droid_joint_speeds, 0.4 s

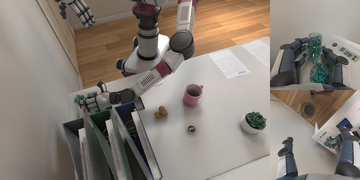R joints 159 23 46 100 -40 -74 -41, 512 -137 349, 0 0 -100, 0 100 0, 126, tips 0 -75 145, 23 74 147, 0 74 147, -23 74 147. L joints 82 21 78 53 16 -31 -59, 755 -16 79, 40 -89 -21, -84 -27 -48, 36, tips 0 25 144, 23 -25 147, 0 -28 147, -23 -7 144. Torso joints 162. Camera 970 421 729, -48 -31 -82, -45 89 -6

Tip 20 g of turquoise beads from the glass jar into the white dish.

[0.00, 0.01, -0.01, 0.00, 0.00, 0.00, -0.01, 0.00, 0.000, 0.000, 0.000, 0.000, 0.000, 0.000, 0.000, 0.000, 0.000, 0.000, 0.000, 0.000, 0.00, 0.03, -0.01, 0.02, 0.00, -0.01, 0.00, 0.83, 0.000, 0.000, 0.000, 0.000, 0.000, 0.000, 0.000, 0.000, 0.000, 0.000, 0.000, 0.000, 0.000]
